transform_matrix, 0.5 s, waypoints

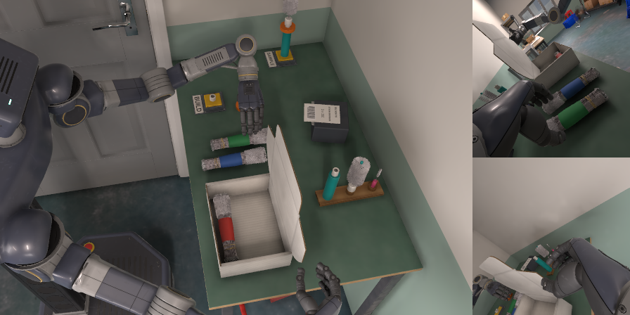R 649 -296 234, -8 98 -18, 100 8 0, 26, tips 15 26 124, 21 68 125, 4 67 126, -12 68 122, -28 70 109. L 572 255 80, -1 -23 -97, 2 97 -23, 66, tips 15 -6 124, 21 -87 125, 4 -87 125, -12 -88 122, -27 -88 109. Base. Camera 450 -630 1163, 6 57 -82, 99 -11 0
right matrix: -0.012 0.996 -0.083 0.649 0.177 0.084 0.981 -0.296 0.984 -0.003 -0.177 0.234; gripper: 0.026; thumb: 0.015 0.026 0.124; index: 0.021 0.068 0.125; middle: 0.004 0.067 0.126; ring: -0.012 0.068 0.122; little: -0.028 0.070 0.109
left matrix: -1.000 0.019 -0.012 0.572 0.022 0.973 -0.231 0.255 0.007 -0.232 -0.973 0.080; gripper: 0.066; thumb: 0.015 -0.006 0.124; index: 0.021 -0.087 0.125; middle: 0.004 -0.087 0.125; ring: -0.012 -0.088 0.122; little: -0.027 -0.088 0.109
base: 0.000 0.000 0.000

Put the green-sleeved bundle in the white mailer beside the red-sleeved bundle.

right matrix: -0.012 0.996 -0.083 0.649 0.177 0.084 0.981 -0.296 0.984 -0.003 -0.178 0.234
left matrix: -0.999 0.034 -0.014 0.573 0.036 0.973 -0.227 0.251 0.006 -0.227 -0.974 0.057; gripper: 0.056; thumb: 0.015 -0.011 0.124; index: 0.021 -0.081 0.125; middle: 0.004 -0.081 0.125; ring: -0.012 -0.083 0.122; little: -0.028 -0.086 0.109
